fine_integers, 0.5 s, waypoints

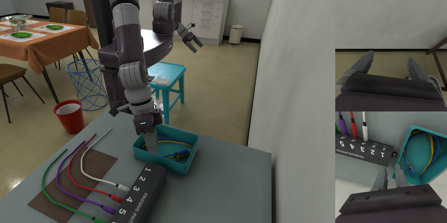R 352 -549 123, 26 -10 -96, -38 90 -20, 24. L 208 463 100, 79 -4 -61, -14 -98 -11, 94. Base. Camera 552 -912 559, -31 74 -59, 92 39 0
35159,-54860,12329,-5949,28325,-2314,2442,20773,46313,10034,-27772,2697,-13645,9400,0,0,0

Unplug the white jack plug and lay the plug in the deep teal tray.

29689,-63875,8880,-598,29563,-4444,2442,20763,46276,10055,-27767,2699,-13642,9400,-8,-2,-2
